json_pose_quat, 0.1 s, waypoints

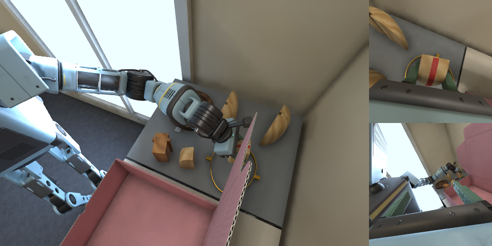R 396 -97 1323, -25 97 -7, 95 23 -21, 110. L 521 677 979, 48 39 -79, 63 -77 0, 47. Base. Camera 629 412 1596, -44 25 -86, 58 81 -6
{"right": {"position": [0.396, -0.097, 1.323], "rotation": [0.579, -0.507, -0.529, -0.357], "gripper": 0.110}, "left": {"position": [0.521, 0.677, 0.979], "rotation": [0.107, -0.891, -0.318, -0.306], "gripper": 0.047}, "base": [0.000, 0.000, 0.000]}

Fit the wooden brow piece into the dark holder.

{"right": {"rotation": [0.581, -0.507, -0.527, -0.358]}, "left": {"position": [0.393, 0.670, 1.009], "rotation": [0.109, -0.888, -0.322, -0.309], "gripper": 0.037}, "base": [0.000, 0.000, 0.001]}
